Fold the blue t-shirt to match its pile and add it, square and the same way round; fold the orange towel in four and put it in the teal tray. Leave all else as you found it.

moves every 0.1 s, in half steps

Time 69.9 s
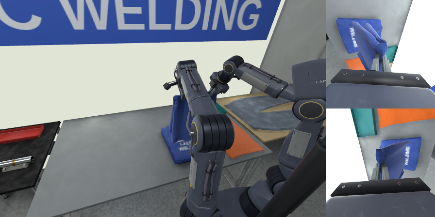C533 R571597444485586548525550417006e632566360 L529597430507584553475450583008e533565323

R500498497
hold
hold
hold
hold
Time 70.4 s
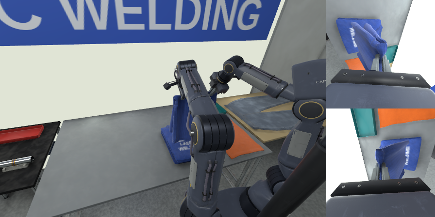C533 R571597444485586548525550417006e632566360 L529597430507584553475450583008e533565323

hold
hold
hold
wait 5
R500498500 L498498501
R498500504 L498500504
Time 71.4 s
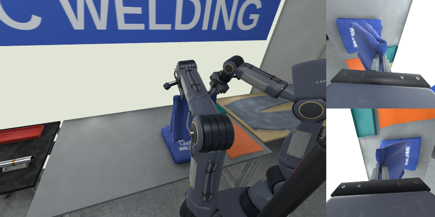C533 R571597444485586548525550417006e631566360 L529597431507584553475450583008e533565323

R498500510503500500500 L498500510503500500500
R496500514504500502500 L496500514504500502500
R497500518504500502500 L494500518
R493500523504500502500 L492502522504502502500
R490502532504500502500 L490502529507502502500
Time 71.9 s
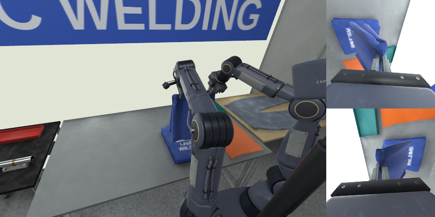C533 R569598448484585550525552419006e629567362 L527598435506583555475448582008e534565327

R488502536507500502500 L490502536507500502500
R487502544508500504500 L487502544507500502500
R486504550510500502500 L485504548510500502500
R484504554510500502500 L483504552511500504500
R481504553510500502500 L483504555511500504500
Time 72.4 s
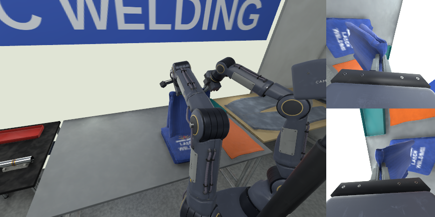C533 R565599461483581555524558422006e623569368 L523599447504580560476442578008e535568336

R481504556511500504500 L484504557510500502500
R481504559511500504500 L481504556510500502500
R482504558511500504500 L481504556511500504500e505522550
R482504558511500504500 L481504556511500504500
R484504559511500504500 L484504559511500504500
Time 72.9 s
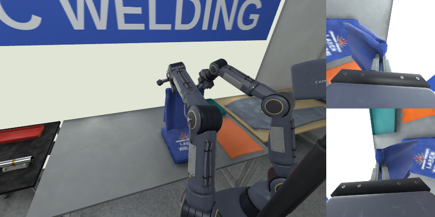C533 R560601477480576562523565428006e616574377 L518601463502575567477435573008e535573349

R482504558511500504500 L481504559513500503500
R481502556511500504500 L482504558513500503500
R482502558511500504500 L481502556511500504500
R484504557510500502500 L484504554510500502500
R485504551508500504500 L486504550510500502500
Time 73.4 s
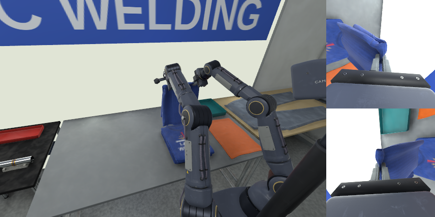C533 R556602491478571567521571433006e608583388 L514602477500569572479429568008e532581362

R485502545508500504500 L487502544510500502500
R489500540508498504500 L487500538508500504500
R490500532507498502500 L490500532507500502500
R491500528507500502500 L493500526507500502500
R494500521 L495500519
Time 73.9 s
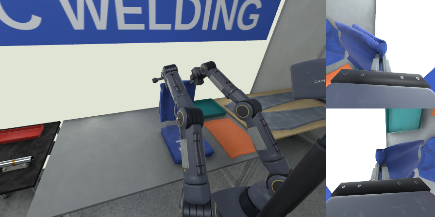C533 R552604503476566571520575437006e602594397 L510603489499564577480425563008e529590371

R496498514504500502500 L496498514504500502500
R498500510504500502500 L496500511
R499500506 L498498507503500500500
R500498500503500500500 L500498503503500500500
hold
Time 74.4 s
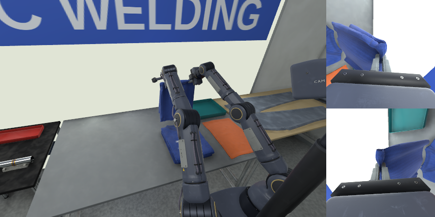C533 R551604506476564573520577439006e600599401 L509604492498563578480424561008e527594375

hold
hold
hold
hold
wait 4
R502500496 L501500494
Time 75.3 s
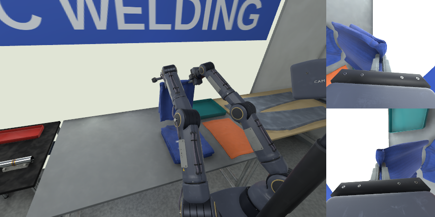C533 R551604506476564573520577439006e600599400 L509604492498563578480423561008e528594375

R502504496 L501504494
R502506493500500500500 L502506493
R504508492 L504508492
R504510489 L502512490
R506514488 L503514487
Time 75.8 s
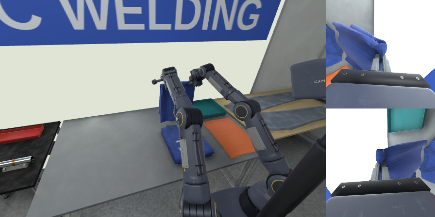C533 R551607505476564573520577439006e602594398 L509607491498563578480423561008e529590372

R506518485500500500500 L504518486500500500500
R506524485 L505524483
R506530482 L506528482
R508532478499500498500 L506530479500500500500e515482483
R507532474 L508532475
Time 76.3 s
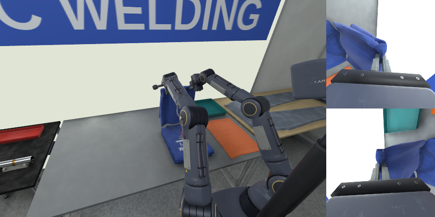C533 R553614501476565572521576438006e607587392 L511614487498563577480424562008e532585366

R508532475 L507536474
R509534472498500501500 L507536471498500501500
R509536470 L509536470497500500500
R512536470 L509534470
R512534470499500498500 L510534471
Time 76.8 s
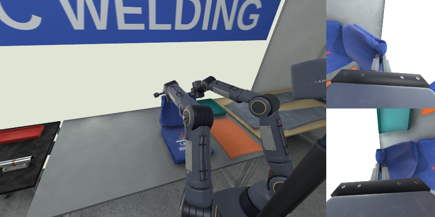C533 R555623494476566572520575437006e611580386 L513623480499564577480425563008e534579359

R509534470 L509534470
R509534470 L510534468
R509536467 L509534467500500500500
R512532467e496488480 L509534467
R512534467497500500500 L509534467497500500500
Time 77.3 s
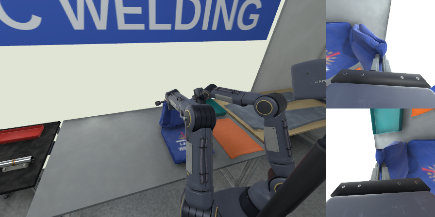C533 R558633486477567571521575437006e612576380 L515633472499565576479425563008e533575353

R510532468 L510534468
R512534467 L509534467
R511534466 L511534466
R510532464499500498500 L512532464
R511532466 L511530466
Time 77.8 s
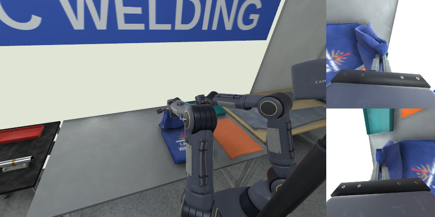C533 R560642478477568570522573436006e612574375 L518643464499565576479426564008e532573349

R512532464 L511532463497500500500
R511532463 L511532463
R511530463 L512530464
R514530463497502500500 L512530464
R513530462 L513530462
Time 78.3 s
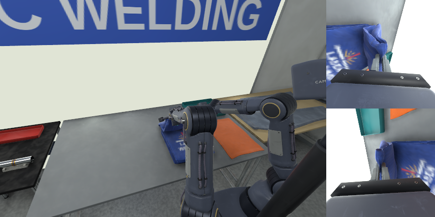C533 R563651469478569569521573435006e611572369 L521651455499566575479427565008e530571345

R513530462 L513530462
R511530460 L511530460499502498500
R513528462 L511528460
R513528462499500498500 L513528462498500501500
R514528460 L514528460498500501500
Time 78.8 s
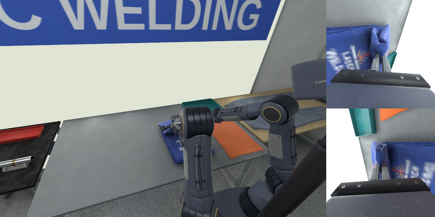C533 R566659459478569569522572434006e607571363 L524659445499567574479428566008e527570341

R515526457 L516528459
R513528456 L515526457
R513526456498500501500 L515524457500500500500
R515526457 L515524457
R515524457499500498500 L515526457
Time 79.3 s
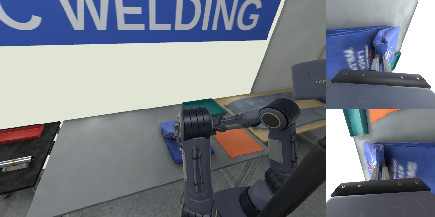C533 R570667448478570568521572434006e602571355 L528667434499568574478428566008e525569338

R515524457499500498500 L513524459e482500494
R514520460 L511520460497500500500e482500494
R514520463 L513518462e488500494
R511516466 L514516466e493500495
R510514468 L512514470e495500497
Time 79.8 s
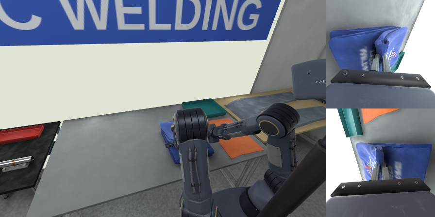C533 R573672438478570568522571433006e596572348 L531672425500569573478429567008e522569336

R510510474499500498500 L508510475e496500498
R508510478 L508508478e496500498
R506508482 L506508482e499500498
R506506485 L504504486
R504502489 L504502489
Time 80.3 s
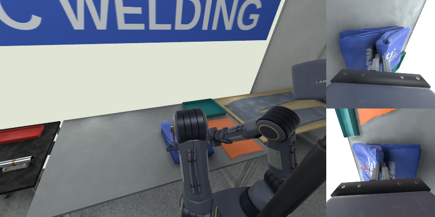C533 R574674434478571567522571433006e594573344 L532674420500569573478429567008e521569335

R504500492 L505502491
R503500495
hold
hold
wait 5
R503502495 L502500496
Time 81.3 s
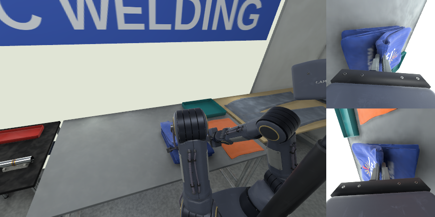C533 R575674433478571567522571433006e594573344 L533675420500569573478429567008e521569335

R505504491501500502500 L502504490
R506508485 L505508483
R505512481501500502500 L506510479503500500500
R507514477501500502500 L508514478
R507514477 L510516477
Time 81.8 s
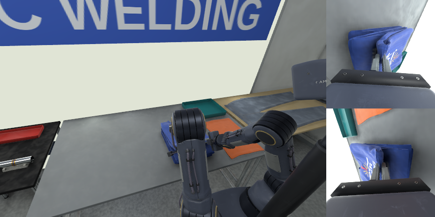C533 R576678429478570568522571433006e590575341 L534678415500568573478428566008e520569336

R508514478503500500500 L510514477501502502500
R508514478 L510512477503502500500
R508514478501500502500 L508512478503500500500
R508514478501500502500 L508512478
R507512484501500502500 L506510485501500502500
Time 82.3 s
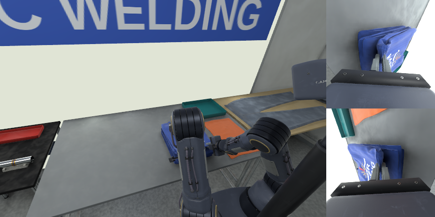C533 R578682424477569569521573435006e584579337 L536681410500567574478427565008e520570339

R504506489 L504506489
L502502493
R502500496 L502500496
hold
hold
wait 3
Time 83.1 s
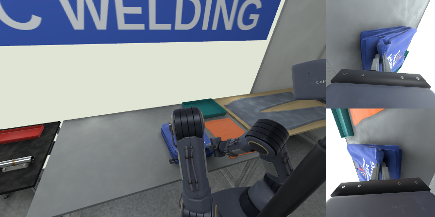C533 R578682423477569569521573435006e583580336 L536682409499567574479427565008e520571340

R500500500502500499520 L503500500500500500518
R501502502500500500527 L501502502500500500525
R502498496 L503500497
R504494489 L504494489500500500500
R506488479497500500500 L508488478497500500500
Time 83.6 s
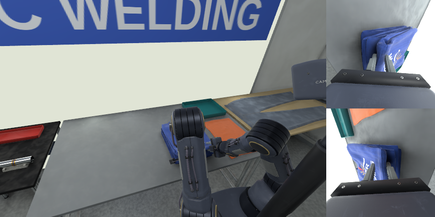C533 R578682422477569569521573435033e583579335 L537682408500567574478428566031e521570340

R510486474496500498500 L510486474496500498500
R510484471495500497500 L513484472496500498500
R510486471495500497500 L510484471494500499500
R510484471493500498500 L510484471494500499500
R509486472 L509486472494500499500
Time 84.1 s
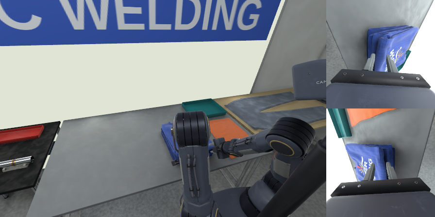C533 R581678415478573565523568431033e594573330 L539678401500570571477431569033e521567330

R507488477496500498500 L510488477496500498500
R505490483 L506490482496500498500
R504494492
hold
L502500499
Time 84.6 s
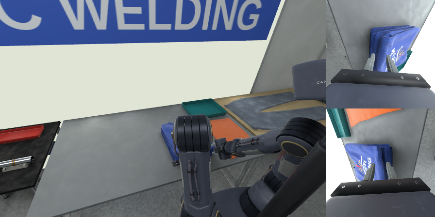C533 R582677412479574564523567430033e599571327 L540677398501572569477433570033e521566324

hold
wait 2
R502498499499500498500 L503496500500500497500
R500494500497500497500 L504494502499498496500
R500490503493500495500 L507490505497498490500
R501486504491502492503 L509484508495496484503
